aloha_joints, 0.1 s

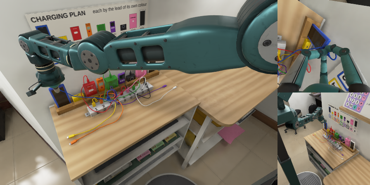R joints -32 65 27 3 -97 31, 652 308 160, 57 1 -82, 82 1 57, 3, tips 0 3 144, 11 6 151, -11 6 151. Torso joints 710. Base. Camera 10 283 592, 61 -42 -67, -55 -83 1
[-0.551, 1.135, 0.479, 0.050, -1.692, 0.546, 0.02, 0.000, 0.003, 0.144, 0.011, 0.006, 0.151, -0.011, 0.006, 0.151, 0.710, 0.000, 0.000, 0.000]

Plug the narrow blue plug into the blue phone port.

[-0.552, 1.112, 0.509, 0.043, -1.687, 0.546, 0.12, 0.000, 0.010, 0.139, -0.018, -0.011, 0.129, 0.018, -0.011, 0.129, 0.710, 0.000, 0.000, 0.000]
